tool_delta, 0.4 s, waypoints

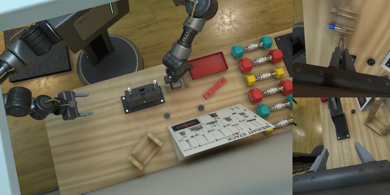R -250 1025 162, 62 77 18, 28 0 -96, 72. L 139 1218 307, 1 100 0, 27 0 -96, 11. Base. Camera 1311, 0 98 18, 100 0 0

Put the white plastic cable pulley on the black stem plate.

R500500500 L458461388500500500489 B500500500
